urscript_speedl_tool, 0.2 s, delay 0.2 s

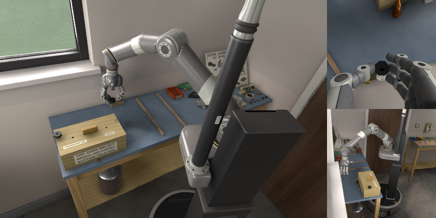R -223 764 987, -4 100 -1, -99 -4 -17, 29, tips 0 -26 175, 30 19 177, 0 26 178, -30 22 177. Base. Camera 866, 7 63 77, 99 -11 0

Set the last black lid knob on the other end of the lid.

speedl(in_tool([0.124, 0.011, -0.041, 0.02, 0.04, -0.72]), a=5)
rq_move(231)
set_thumb([0.000, 0.000, 0.000])
set_index([0.000, 0.000, 0.000])
set_middle([0.000, 0.000, 0.000])
set_ring([0.000, 0.000, 0.000])
set_base([0.000, 0.000, 0.00])
